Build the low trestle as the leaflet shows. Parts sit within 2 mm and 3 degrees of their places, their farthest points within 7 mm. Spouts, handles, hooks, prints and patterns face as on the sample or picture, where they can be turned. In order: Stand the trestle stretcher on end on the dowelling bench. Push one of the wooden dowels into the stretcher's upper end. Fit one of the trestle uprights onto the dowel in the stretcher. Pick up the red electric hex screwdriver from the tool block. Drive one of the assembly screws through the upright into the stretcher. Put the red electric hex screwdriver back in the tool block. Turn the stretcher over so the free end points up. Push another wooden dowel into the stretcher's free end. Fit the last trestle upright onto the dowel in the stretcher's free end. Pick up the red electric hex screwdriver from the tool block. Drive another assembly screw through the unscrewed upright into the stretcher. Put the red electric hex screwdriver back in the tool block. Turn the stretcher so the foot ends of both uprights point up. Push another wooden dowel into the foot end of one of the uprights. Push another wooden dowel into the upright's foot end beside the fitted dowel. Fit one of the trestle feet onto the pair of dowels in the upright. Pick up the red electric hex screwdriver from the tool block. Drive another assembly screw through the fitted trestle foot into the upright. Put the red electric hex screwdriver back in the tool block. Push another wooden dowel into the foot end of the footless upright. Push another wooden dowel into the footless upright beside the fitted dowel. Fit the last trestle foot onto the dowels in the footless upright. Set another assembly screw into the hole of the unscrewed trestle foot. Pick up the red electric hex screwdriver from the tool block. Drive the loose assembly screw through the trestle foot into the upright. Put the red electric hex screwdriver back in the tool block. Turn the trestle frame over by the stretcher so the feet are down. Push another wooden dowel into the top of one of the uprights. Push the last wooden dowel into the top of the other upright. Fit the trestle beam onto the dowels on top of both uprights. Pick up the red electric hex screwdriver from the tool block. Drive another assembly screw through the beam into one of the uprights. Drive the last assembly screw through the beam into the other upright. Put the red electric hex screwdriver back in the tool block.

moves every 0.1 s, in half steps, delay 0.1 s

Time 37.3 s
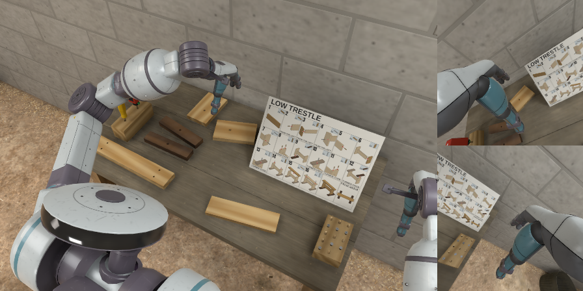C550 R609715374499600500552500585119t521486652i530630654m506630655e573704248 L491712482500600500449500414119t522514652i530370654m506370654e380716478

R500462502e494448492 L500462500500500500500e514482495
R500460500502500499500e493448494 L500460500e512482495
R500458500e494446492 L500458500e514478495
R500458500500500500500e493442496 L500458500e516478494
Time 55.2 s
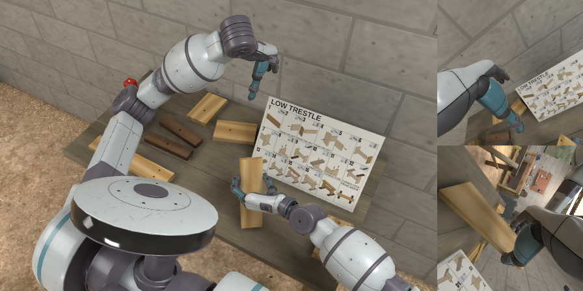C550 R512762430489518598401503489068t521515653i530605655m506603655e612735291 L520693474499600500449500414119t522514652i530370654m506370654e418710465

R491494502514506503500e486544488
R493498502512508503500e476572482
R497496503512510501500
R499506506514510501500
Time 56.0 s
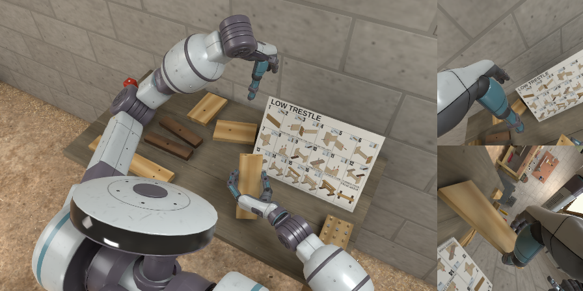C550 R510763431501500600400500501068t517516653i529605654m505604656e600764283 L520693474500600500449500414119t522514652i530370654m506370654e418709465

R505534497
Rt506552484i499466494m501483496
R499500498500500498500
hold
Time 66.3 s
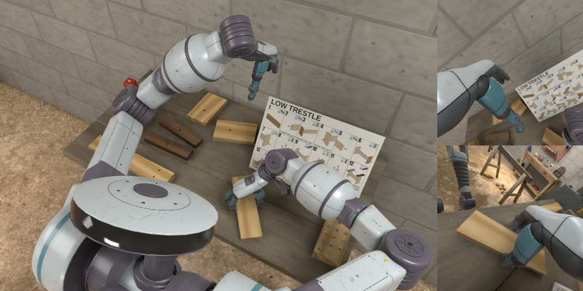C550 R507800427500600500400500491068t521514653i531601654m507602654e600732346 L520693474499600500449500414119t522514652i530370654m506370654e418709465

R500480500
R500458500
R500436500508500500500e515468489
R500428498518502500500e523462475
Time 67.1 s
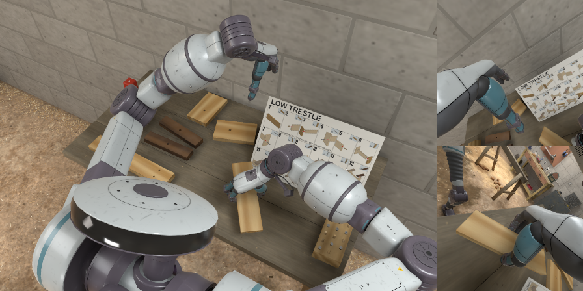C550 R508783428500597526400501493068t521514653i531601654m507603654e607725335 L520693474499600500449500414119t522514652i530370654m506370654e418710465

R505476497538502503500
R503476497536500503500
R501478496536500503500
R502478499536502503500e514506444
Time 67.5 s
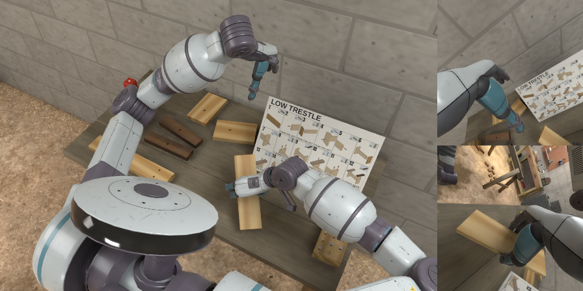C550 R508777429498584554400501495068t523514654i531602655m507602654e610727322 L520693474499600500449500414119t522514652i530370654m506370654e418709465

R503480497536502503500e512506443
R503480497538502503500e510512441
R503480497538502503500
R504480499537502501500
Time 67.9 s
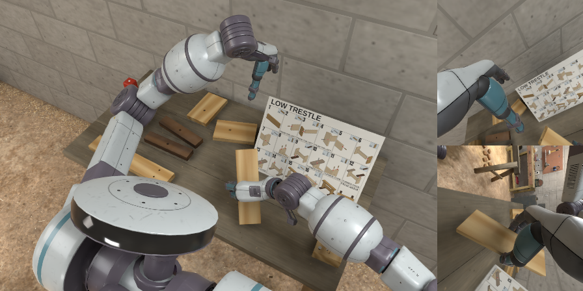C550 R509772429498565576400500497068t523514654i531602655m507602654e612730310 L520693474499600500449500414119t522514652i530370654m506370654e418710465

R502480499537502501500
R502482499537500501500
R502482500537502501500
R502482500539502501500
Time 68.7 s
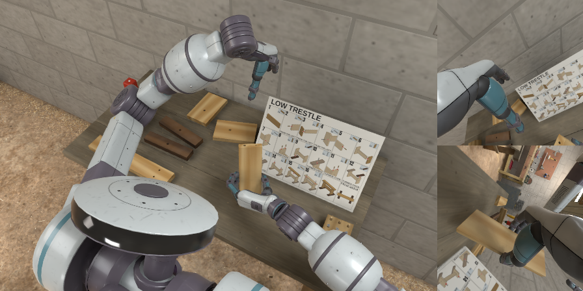C550 R510762431500519598400501500068t523514654i531602655m507602654e608748290 L520693474499600500449500414119t522514652i530370654m506370654e418710465

R501504502533502500500
R501524502527502500500
R501538502
R500538500506502499500
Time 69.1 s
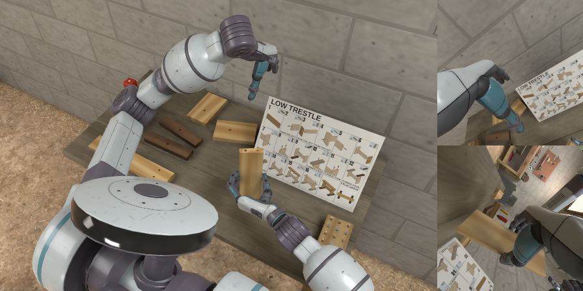C550 R511766431501501600400500501068t524514654i531602655m507602654e602760284 L520693474499600500449500414119t522514652i530370654m506370654e418710465

R500524500
R500510500500500500500
R500500500
hold
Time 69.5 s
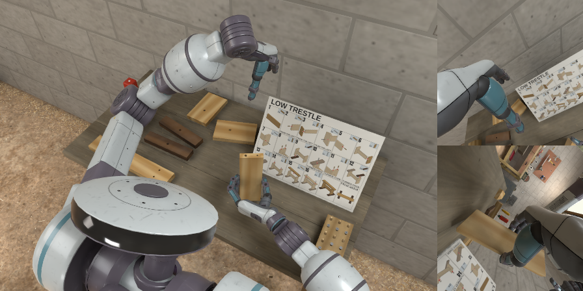C550 R511768431502500600400500502068t524514654i531602655m507602654e600763283 L520693474499600500449500414119t522514652i530370654m506370654e418709465

hold
Rt503555484
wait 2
R500510500
R500522500499502498500
R500524498
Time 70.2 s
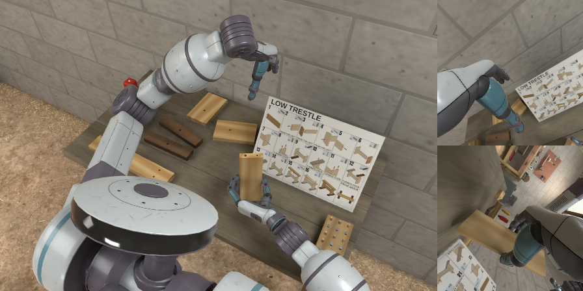C550 R511771431502501600400501502068t523514654i531602655m507602654e600764283 L520693474499600500449500414119t522514652i530370654m506370654e418709465

R500518498
R500512500
R500510500
hold
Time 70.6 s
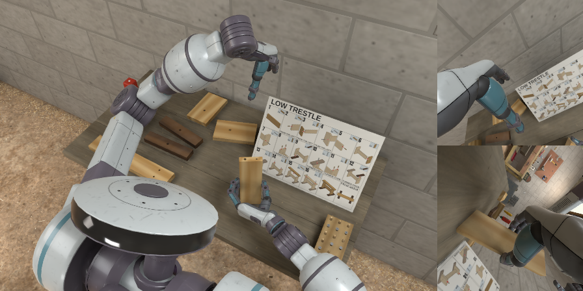C550 R511773431502500600400501502068t523514653i531601655m507602654e599765282 L520693474499600500449500414119t522514652i530370654m506370654e418709465

R502506500
hold
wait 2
R500502500t502529496i499481498m500490499
R500500500t501500500i500499500m500499500
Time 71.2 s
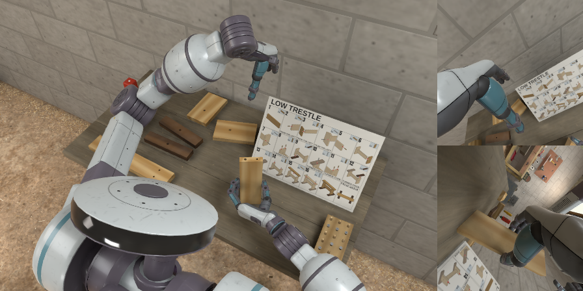C550 R511773431502500600400501502068t522513653i530602655m506602655e599765282 L520693474499600500449500414119t522514652i530370654m506370654e418710465

Rt500499500i500501500m500501500
hold
Rt499501500i500501500m500501500
Rt500501500i500501500m500501500
Rt500497500i500505500m500505500
Rt499493499i500509500m500508500
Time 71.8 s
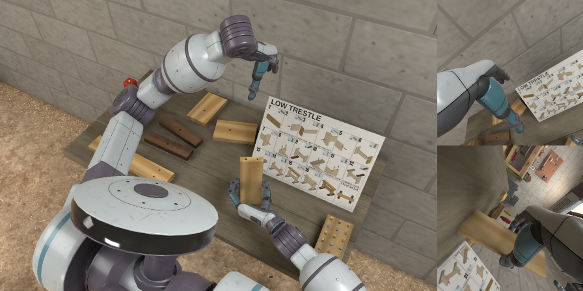C550 R511773431502501600400501502074t522510653i530604655m506604655e599765282 L520693474499600500449500414119t522514652i530370654m506370654e418709465

Rt499491499i500510500m500510500
Rt499492500i500510500m500510500
Ri500507500m500508500
R500500502i500503500
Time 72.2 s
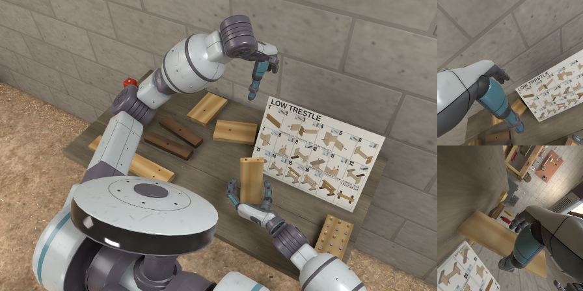C550 R511773431502501600400501502096t521500653i530617655m506616655e599765282 L520693474499600500449500414119t522514652i530370654m506370654e418709465

R499500512500504500500i499500500m500501500
R500500525500510500500i499498500m500499500
R503500532502514500500t500501500i500498500m500497500
R504500534502516500500
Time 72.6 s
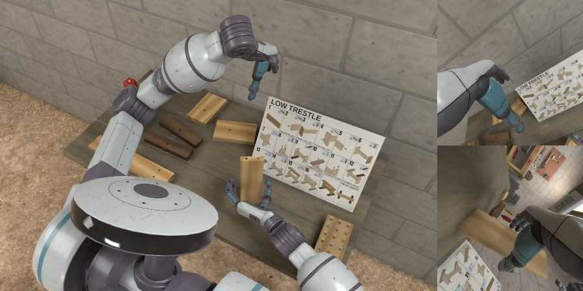C550 R511773435507501600400501507098t521499653i530617655m506618655e594773284 L520693474499600500449500414119t522514652i530370654m506370654e418709465

R504500534500516502500
R502502533500516502500
R503502532502514500500
R502500525502512500500
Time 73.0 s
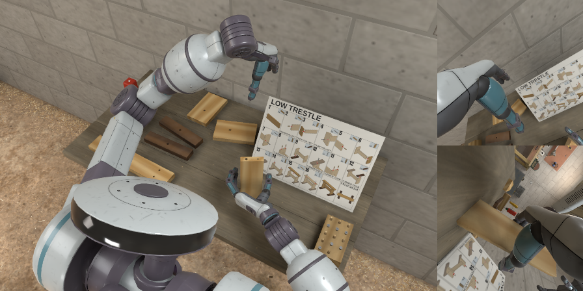C550 R512774442518500598402500518096t521500653i530617655m506616655e583786287 L520693474499600500449500414119t522514652i530370654m506370654e418710465

R501500513
hold
R500500500
Rt500502500i500499500m500499500
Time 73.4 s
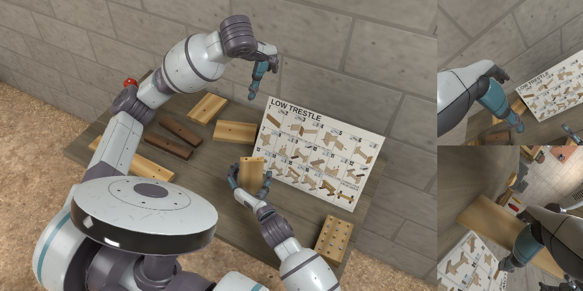C550 R513774444522500598402500522096t521500653i530617655m506616655e580789288 L520693474499600500449500414119t522514652i530370654m506370654e418709465

Rt500505500i500495500m500495500
hold
Rt500505500i500495500m500495500
Rt500505500i500495500m500495500
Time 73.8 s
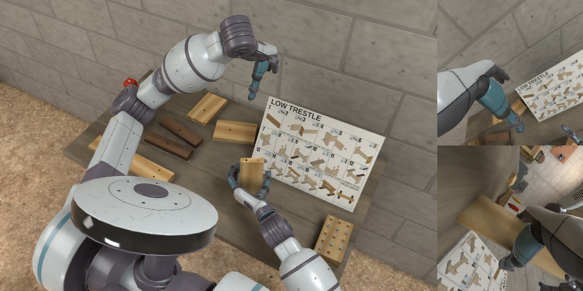C550 R513774445522500598402500522087t521504653i530612655m506612655e580789288 L520693474499600500449500414119t522514652i530370654m506370654e418709465

Ri500495500m500495500
Rt500504500i500495500m500495500
Rt500504500i500495500m500495500
Rt500504500i500495500m500495500
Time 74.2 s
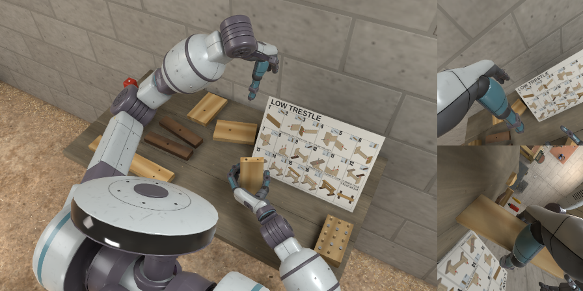C550 R513774444522500598402500522076t521509653i530606655m506606655e580789288 L520693474499600500449500414119t522514652i530370654m506370654e418710465

Rt500504500i500495500m500495500
Rt500504500i500495500m500495500
Rt500504500i500495500m500495500
Rt500504500i500495500m500494500
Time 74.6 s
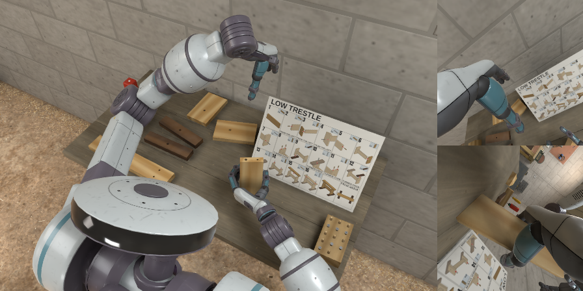C550 R513774444522500598402500522065t521514653i530599655m506600655e580789288 L520693474499600500449500414119t522514652i530370654m506370654e418710465

Rt500504500i500495500m500494500
Rt500499500i500495500m500494500
Ri500501500m500494500
Ri500501500m500494500
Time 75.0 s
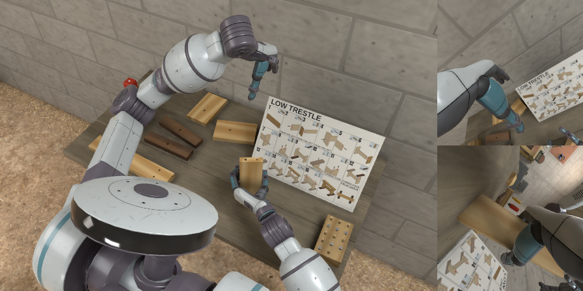C550 R513774444522500598402500522057t522516653i530594655m506592655e580789288 L520693474499600500449500414119t522514652i530370654m506370654e418709465

Ri500502500m500494500
Rm500494500
Rm500494500
Rm500494500
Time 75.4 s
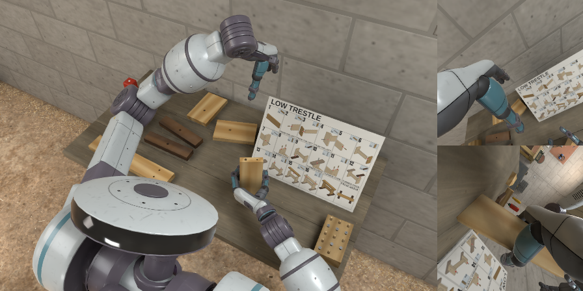C550 R513774444522500598402500522055t521514653i530596655m506584655e580789288 L520693474499600500449500414119t522514652i530370654m506370654e418709465

Rm500494500
Rm500494500
Rm500494500
Rm500494500
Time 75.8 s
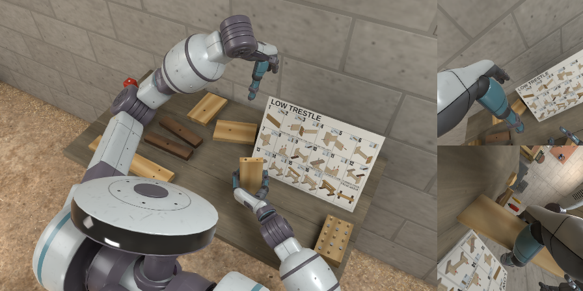C550 R513774444522500598402500522051t521514653i530596655m506577655e580789288 L520693474499600500449500414119t522514652i530370654m506370654e418709465

Rm499494500
Rm499494499
Rt500513499i500494499m500497498
Rt502534494i500481496m501493495
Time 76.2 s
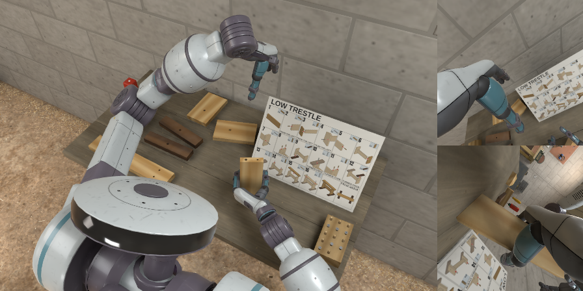C550 R513774444522500598402500522045t522516653i530594654m505570654e580789288 L520693474499600500449500414119t522514652i530370654m506370654e418709465

Rt504550486i499470492m501488493
Rt504546484i499472492m501485492
Rt503541486i500479494
Rt503540487i500483496m501488495
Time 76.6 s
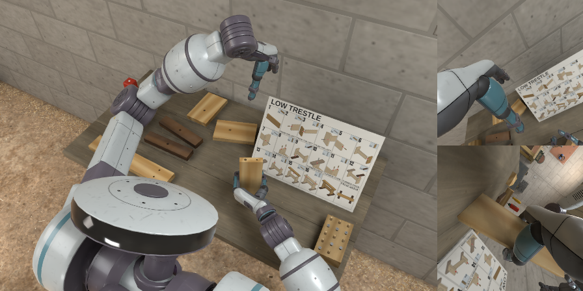C550 R513774444522500598402500522022t523529650i529579650m506565649e580789288 L520693474499600500449500414119t522514652i530370654m506370654e418709465

Ri500485497m500490497
hold
hold
R500500500498500500500
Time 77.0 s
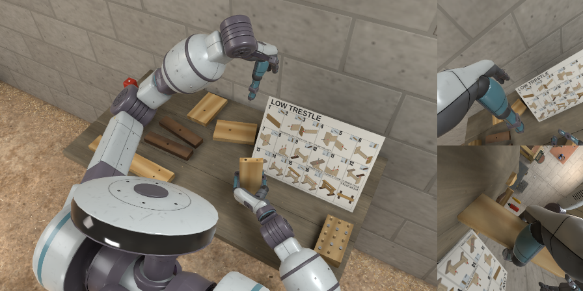C550 R513774444522500598402500522025t522528651i529580651m505565651e580789288 L520693474499600500449500414119t522514652i530370654m506370654e418709465

R500500500497500497500
hold
R500500500
hold
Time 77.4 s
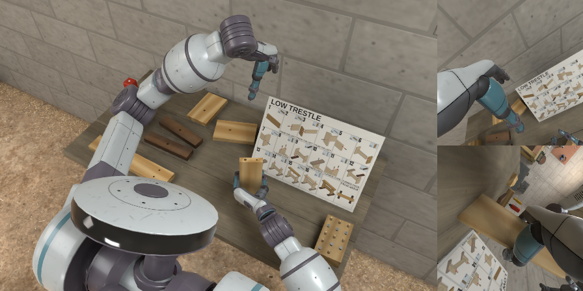C550 R513774444522501598402502522025t522528651i529580651m505565651e581788289 L520693474499600500449500414119t522514652i530370654m506370654e418709465

hold
hold
Rt502543486
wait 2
Lm500501500
Li498500500m500518500
Li495500500m501556481
Li493500499m502566457
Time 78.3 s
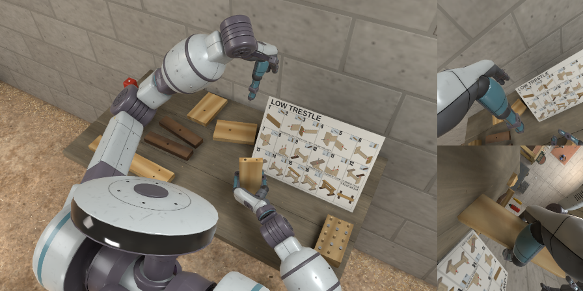C550 R513774444522501598402502522025t522528651i529580651m505565651e581788289 L520693474499600500449500414110t522514652i528371653m506396652e418710465

Li494500499m502549444
Lm502520459
hold
hold
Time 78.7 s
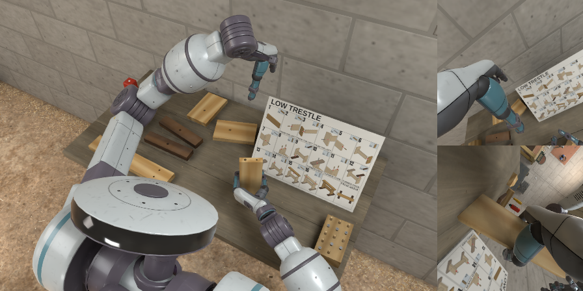C550 R513774444522501598402502522025t522528651i529580651m505565651e581788289 L520693474499600500449500414085t522514652i522371653m508445595e418709465

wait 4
Rm502491496
L505502497
L516506492502502500500
L532512485504504501500e513492499
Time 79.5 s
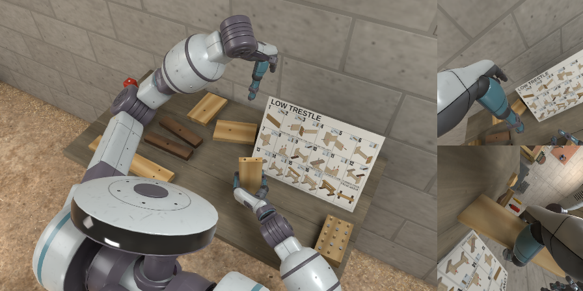C550 R513774444522501598402502522025t521528651i530580651m507566650e581788289 L521694474499600500449500414085t522514652i522371653m508445594e419710465

L549518475504506499500e519486498
L565524462504508499500e530486497
L578532451506510499500e538484495
L588540443509512498500e541480493
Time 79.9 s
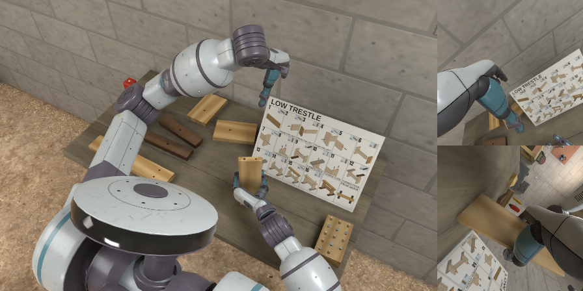C550 R513774444522501598402502522025t521528650i530580651m507566650e581788289 L533698468499600504445503417085t522514652i522371653m508445594e426706464

Re494508499 L594550434511516498500e545478492
Rm500491497 L598560425511516498500e547476491
L598570417511518498500e555470486
L595578412509520498500e558470483
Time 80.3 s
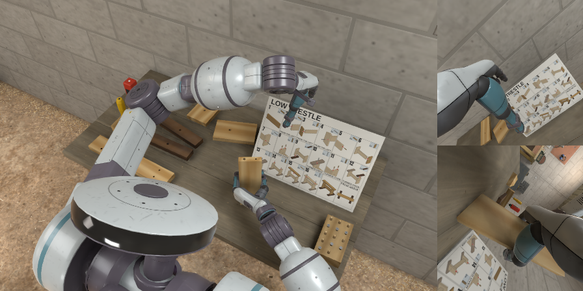C550 R513774445522501598402502522025t521528650i530580651m507566651e580789289 L556712451500599513434510425085t522514652i522371653m508445594e437700462

L588588408509522498500e558472481
L578596408508522500500e554468480
L567602411508522502500e557466477
L555606417508522502500e551468477
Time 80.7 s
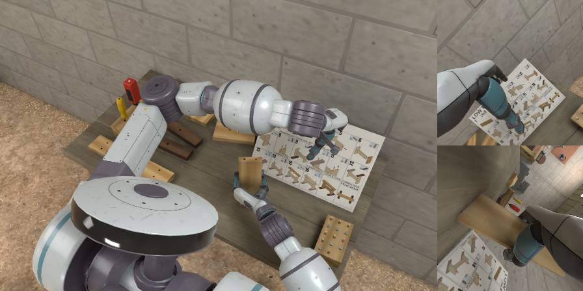C550 R513774444522501598402501522025t521528650i530580651m507566651e580789288 L572729434501598519425513436085t522514652i522371653m508445594e450693457

L541610423505520503500e547468476
L528606433503520503500e545464474
L515604444503518505500e541474477
Re502504500 L507598454503516505500e536476478
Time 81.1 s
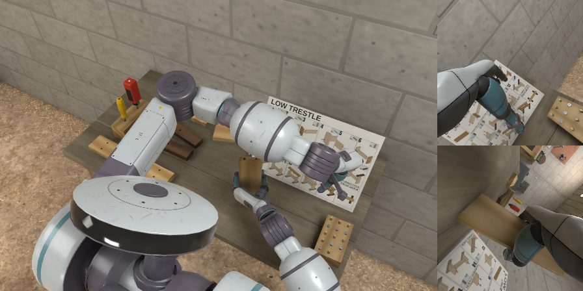C550 R513774444522501598402501522025t521528650i530580651m507566651e580789289 L580753418501597524416513448085t522514652i522371653m508445594e461686451

L500588465503514505500e532478479
L495572476503512505500e527474480
L490568481501510506500e525484481
L492548490501508504500e518484486
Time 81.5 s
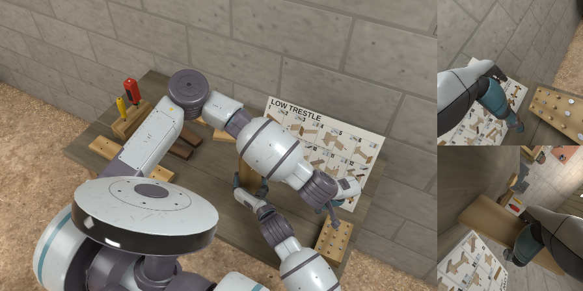C550 R513774444522501598402502522025t520528650i530580651m507566651e580789288 L580771411499596527410511457085t522514652i522371653m508445594e467681447

L491538494501506504500e513488489
Rt505543485e500502500 L495522497e508492494
L497512497
hold
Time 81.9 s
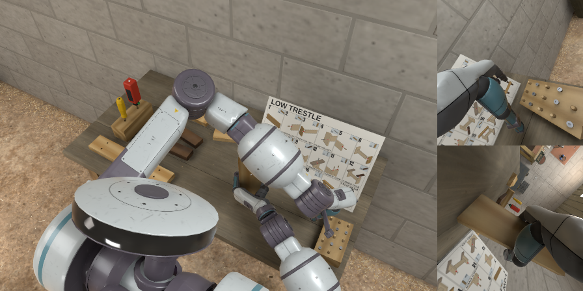C550 R513774444522501598402502522024t520528650i530580651m507566651e581788289 L578778410498596527409509460085t522514652i522371653m508445594e469679445

L498504500500500502500
hold
hold
hold
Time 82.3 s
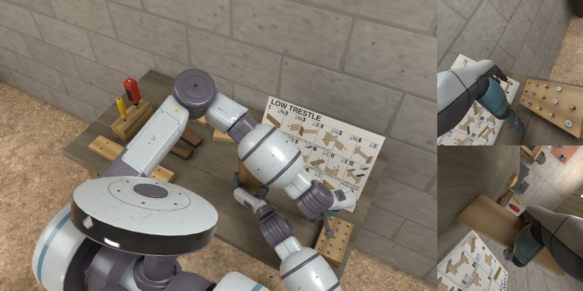C550 R513774444522501598402502522024t520528650i530580651m507566651e581788289 L578778410497596527409508460085t522514652i522371653m508445594e469679445

hold
hold
L501516502t500499500i500508502
L501532502500502500500t500496501i500512502
Rt506542486m500491497 L500538500t500493501i500514501e506526501
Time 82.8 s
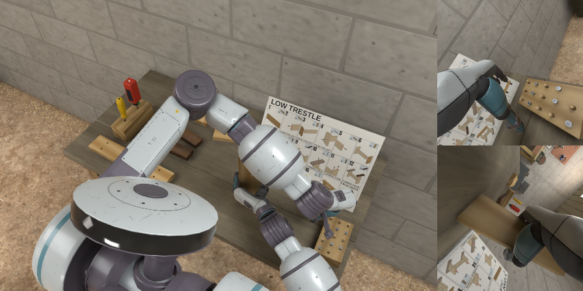C550 R513774444522501598402502522024t520528650i530580651m507566651e581788289 L578783410497596527408508461078t522511652i522381654m508445594e470682445

L500534500t500490501i500512500e506516499
L500520500t500489500i500510500
Lt500489500i500510499
Lt500490500i500510493
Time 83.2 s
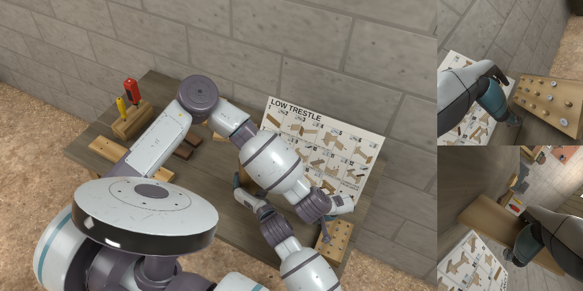C550 R513774444522501598402502522024t521528650i530580651m507567651e581789289 L578786410497596527408508461056t522497653i522395654m508445594e471684445

Lt499490500i501510488
Lt500491497i502509484
Lt501490491i503509488
Lt502489484i502509494
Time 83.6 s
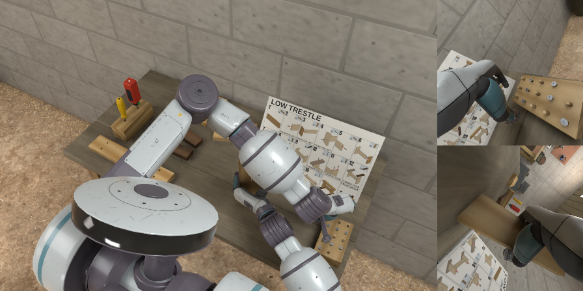C550 R513774444522501598402502522024t521528650i530580651m507567651e581789289 L578786410497596527408508461039t522486650i524408637m508445594e471684445

Lt502490483i501509498
Lt501491489i501510500
Lt500491496i501510500
Lt500491499i501505500
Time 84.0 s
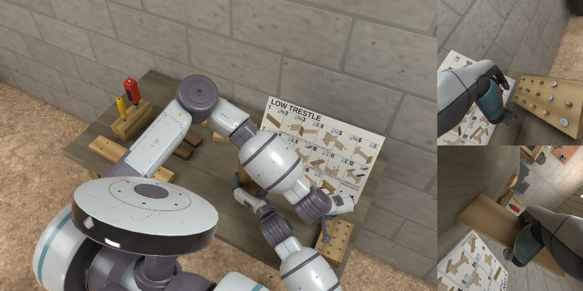C550 R513774444522501598402502522024t521528650i530580651m507567651e581789289 L578786410497596527408508461020t524473634i526420636m508445593e471684445

Li500505500
Lt500494500i500503500
Lt500493500
Lt500501499i500502499m500500499
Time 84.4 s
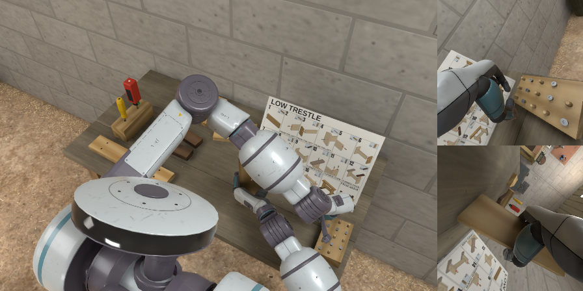C550 R513774444522501598402502522024t521528650i530580651m507567651e581789289 L578786410497596527408508461009t524464634i526424636m508445593e471684445

Lt500501500i500500499
Lt500499500
Lt500496500
Lt500495500
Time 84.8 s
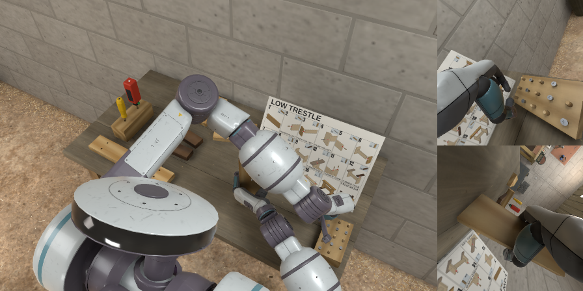C550 R513774444522501598402502522024t521528650i530580651m507567651e581789289 L578786410497596527408508461007t524463634i527425635m508445593e471684445

Lt500499499i500501500
Lt501498498i501504499m500500498
Lt500498500i500500501m500500501
L500508502t500498500i500501500m500501500
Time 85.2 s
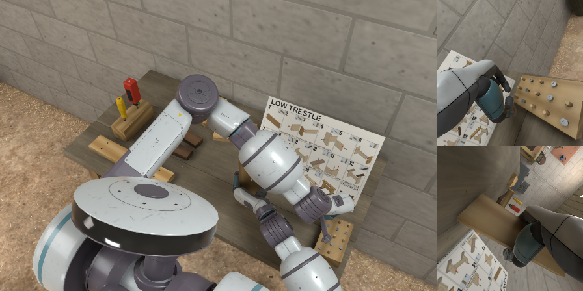C550 R513774444522501598402502522024t521528650i530580651m507567651e581789289 L578786410497596527408508461003t524460632i527427635m508445592e471684445

L501522506t500501501i500498501m500500501
L502532507t500500501i500499500
L501532504e499534506
L501524502t500499500e496542507
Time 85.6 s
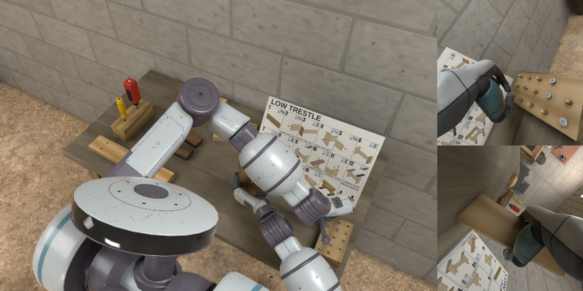C550 R513774444522501598402502522024t521528650i530580651m507567651e581788289 L578792411497596527408508461004t524459634i527425635m508446593e471689446

L500518500e491542510
L500512500e492530508
Le495514505
hold
